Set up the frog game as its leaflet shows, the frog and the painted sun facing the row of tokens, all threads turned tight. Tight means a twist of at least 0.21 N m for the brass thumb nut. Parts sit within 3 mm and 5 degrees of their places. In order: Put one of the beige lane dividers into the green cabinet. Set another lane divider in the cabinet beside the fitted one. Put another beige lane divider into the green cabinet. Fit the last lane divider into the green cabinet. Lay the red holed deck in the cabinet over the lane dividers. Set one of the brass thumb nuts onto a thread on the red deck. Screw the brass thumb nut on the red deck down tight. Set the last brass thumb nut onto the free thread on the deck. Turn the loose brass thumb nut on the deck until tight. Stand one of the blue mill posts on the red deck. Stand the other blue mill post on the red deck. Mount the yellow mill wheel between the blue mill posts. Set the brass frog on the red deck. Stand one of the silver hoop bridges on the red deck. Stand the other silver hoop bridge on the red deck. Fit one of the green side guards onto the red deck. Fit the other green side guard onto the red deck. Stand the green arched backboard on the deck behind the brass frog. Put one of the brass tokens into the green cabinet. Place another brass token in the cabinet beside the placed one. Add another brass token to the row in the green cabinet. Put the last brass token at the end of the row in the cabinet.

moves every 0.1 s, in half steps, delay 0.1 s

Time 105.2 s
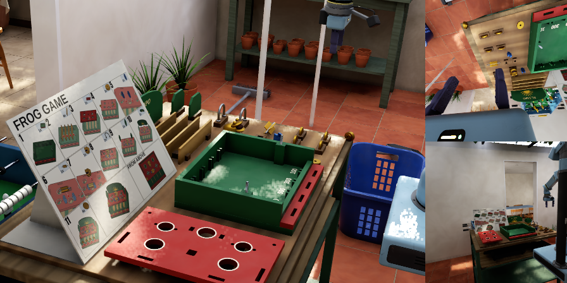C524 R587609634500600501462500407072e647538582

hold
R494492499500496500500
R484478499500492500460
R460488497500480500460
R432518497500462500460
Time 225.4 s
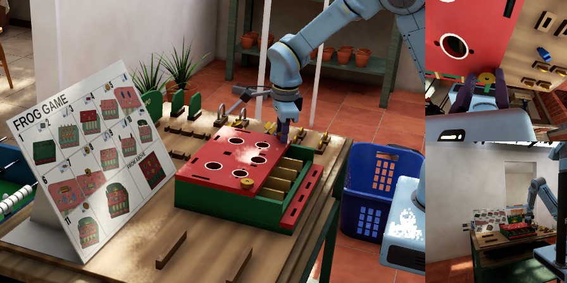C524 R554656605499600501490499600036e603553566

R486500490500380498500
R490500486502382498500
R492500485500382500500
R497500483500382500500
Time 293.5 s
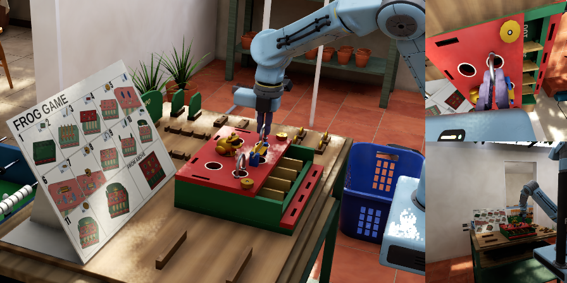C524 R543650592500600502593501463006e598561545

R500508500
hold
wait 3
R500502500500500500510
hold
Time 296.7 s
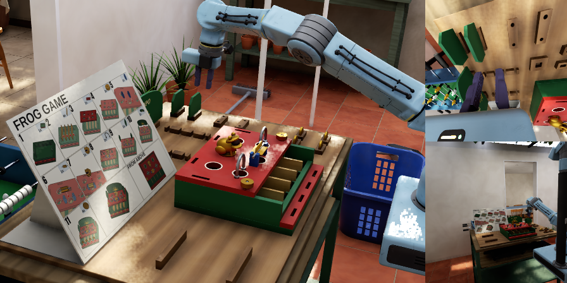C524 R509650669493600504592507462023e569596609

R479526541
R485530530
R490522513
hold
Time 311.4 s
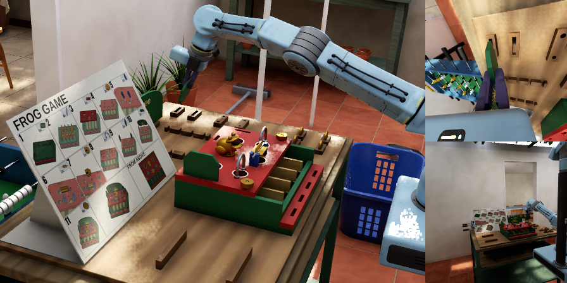C524 R496652678473596512592529473006e568603616

R550478407507442483500e515418409
R550482405507440483500e522424416
R550482403507440483500e527430421
R549482399507438483500
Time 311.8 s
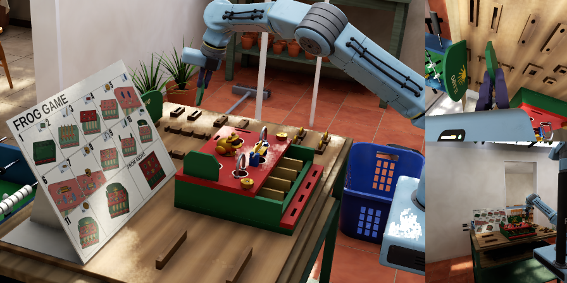C524 R507646660480598508597519513006e571585596

R551482401505436483500
R550482405503438484500
R550480403501436484500
R548480403500438486500
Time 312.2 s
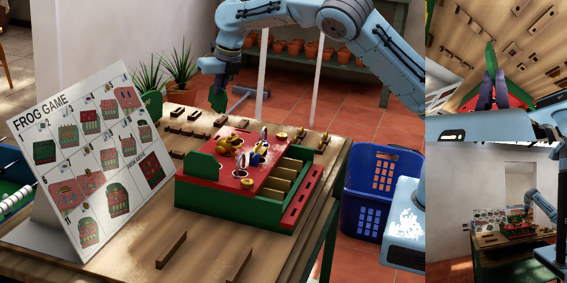C524 R518643638488599505582507557006e579571580

R546486406498440488500
R545494410498444488500
R533508433498456489500
R519520461497474493500
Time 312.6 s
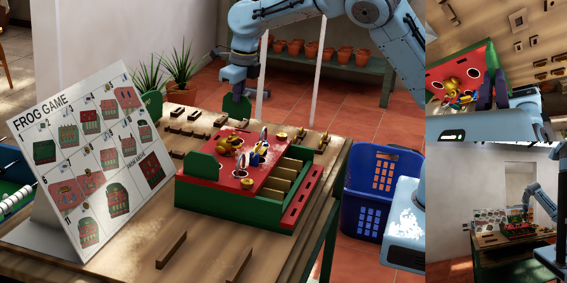C524 R529640618496600501550501587006e590561569

R507518485498490498500
hold
hold
hold
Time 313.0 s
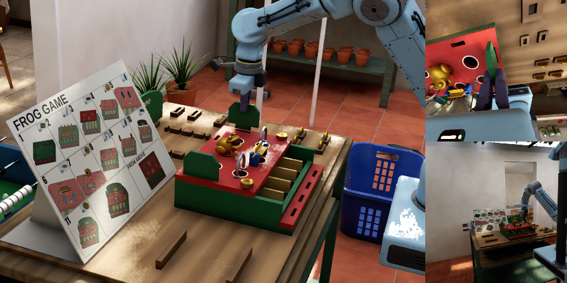C524 R532643613499600500539500592006e592560567

hold
hold
hold
R500506500
R500510500500498500500
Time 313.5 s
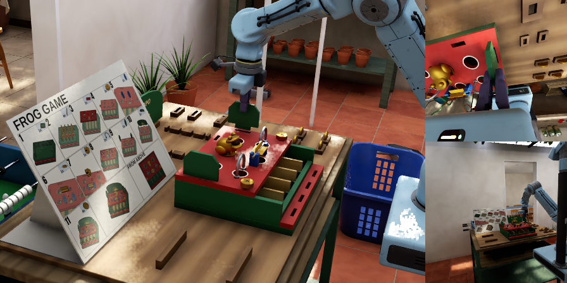C524 R531643613499600500539500592006e592560567

R500512500
R500512500
R500516500
R500516500
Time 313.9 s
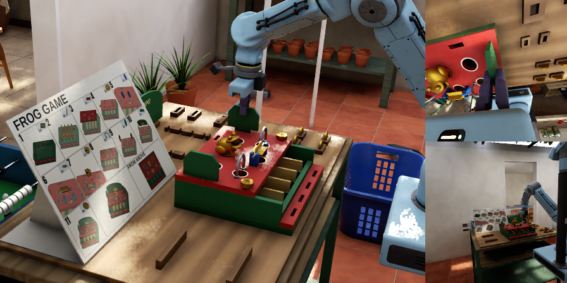C524 R531645613499600500538500592006e591561567

R500510500
hold
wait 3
R500502500500500500509
hold
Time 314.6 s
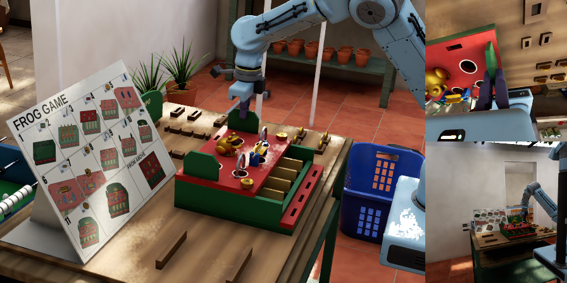C524 R531647613499600500538500592006e590561567

hold
hold
hold
hold
R502482502
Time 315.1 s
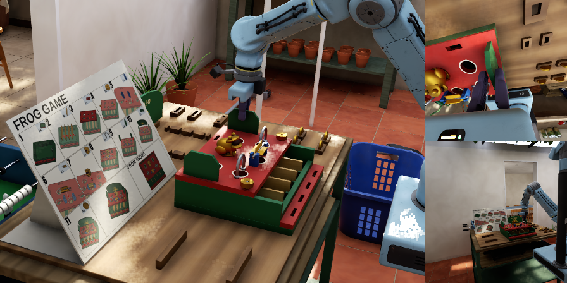C524 R532647613499600500538500592015e590562567

R499464504500502500500
R493446507502506502500
R480442511501516504515
R452454522503536509500
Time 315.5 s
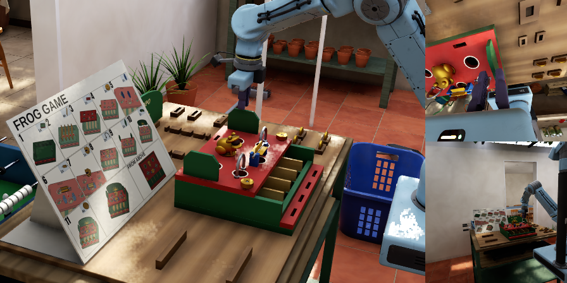C524 R530639614497600501541500591015e592560568

R425480534502556512500
R413502536501564516500
R415510539501566518500
R414512541499566520500
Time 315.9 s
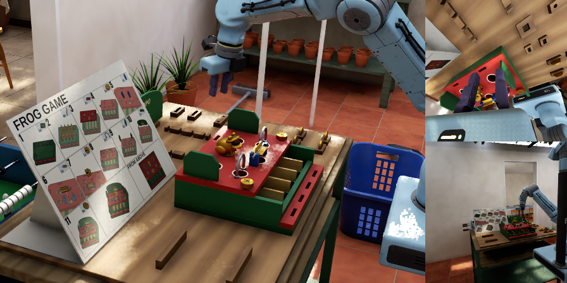C524 R515635620488599504574506567030e585565570

R414516541497564520500
R415514539494564521500
R413514538492564523500
R412516540492562523500
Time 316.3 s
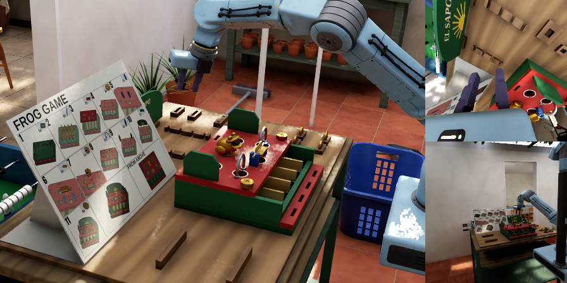C524 R496637629477597509595520524030e574577575

R414516541490562523500
R412522540488562524500
R419526537488554522500
R439530528491538517500
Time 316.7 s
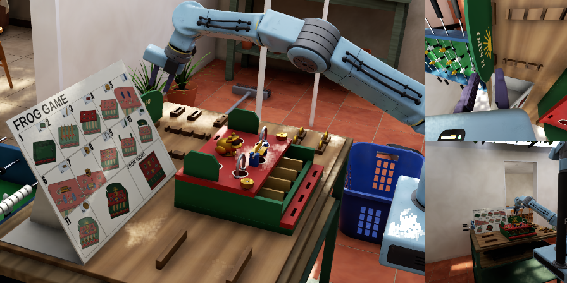C524 R478641637467593514591536479030e565592585

R461530518494520509500
R482518509497508504500
hold
hold
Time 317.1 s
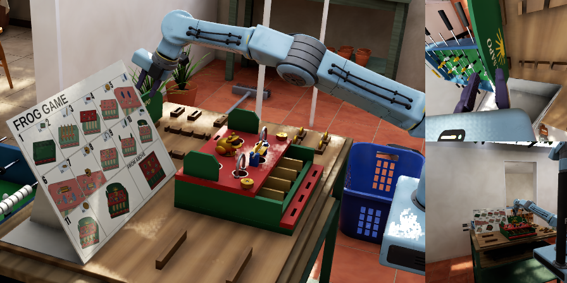C524 R471646640464592515585539465030e561604594

hold
hold
R491512503
R485522504502502502500
R485530506
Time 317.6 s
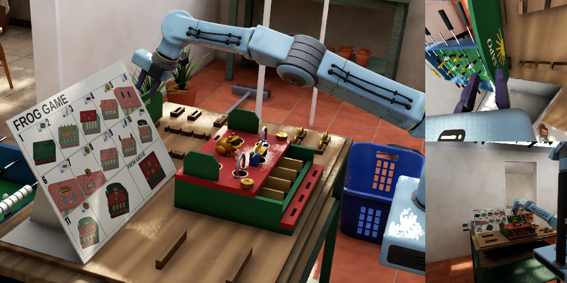C524 R470646640463592515585540465030e560605595

R489526504
R491524507
R491520505
R494510501
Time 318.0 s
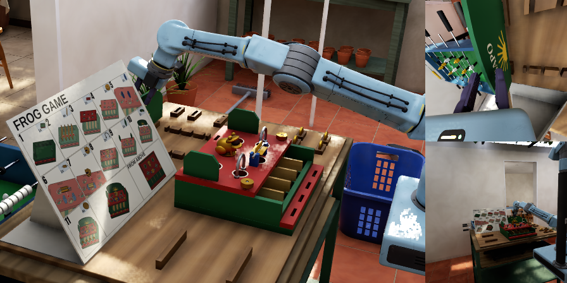C524 R467652641463591516584541465030e559611597

hold
hold
R500500502500500500480
hold
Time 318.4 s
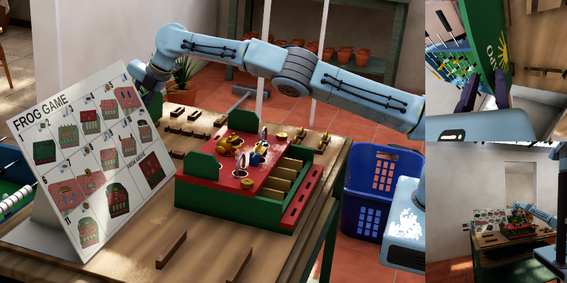C524 R466654641463591516584541465030e559613598

hold
hold
hold
R498502500500500500494
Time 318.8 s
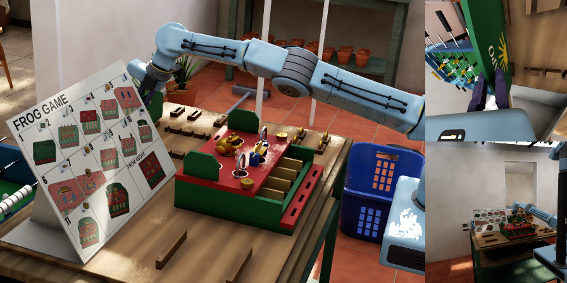C524 R467653642463591516584540465015e559613599

R498502500500500502504
R496502501500500502500
hold
hold
